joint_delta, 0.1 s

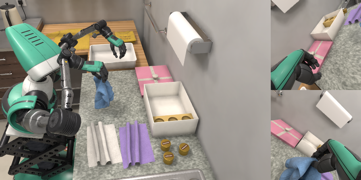R joints 139 41 -71 128 75 -103 82, 449 -61 232, 35 0 -94, 94 0 35, 0, tips 15 36 125, 22 51 126, 4 50 126, -12 47 122, -28 49 109. L joints 117 72 -66 106 101 -75 3, 548 251 169, 11 -8 -99, -81 57 -13, 16, tips 15 -31 125, 21 -62 126, 4 -62 126, -13 -63 122, -27 -65 110. Torso joints 111. Base. Camera 486 -964 890, 11 76 -64, 99 -14 0

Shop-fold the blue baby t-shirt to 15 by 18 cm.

R496500502519504494517500t503524490i497486494m501492496r500501500l500500500 L501500500500500500500499t500500500i500500500m500500500r500500500l500500500 B500500500
